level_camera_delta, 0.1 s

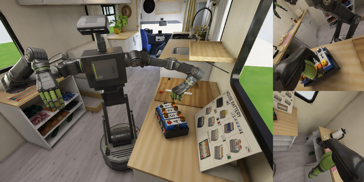R -391 344 469, -1 100 0, 56 0 -83, 96, tips 15 -12 123, 21 106 124, 4 106 125, -13 107 122, -28 104 102. L 249 560 699, 0 100 0, 99 0 14, 17, tips 15 -24 124, 15 -69 125, 7 -43 74, -10 -40 66, -21 -39 59. Base. Camera 726, -4 56 83, 100 7 0

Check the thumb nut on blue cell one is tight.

R500500501t500500500 L484504503499498500501t500501500i500498500m500499500r501500500l500500501 B500500500
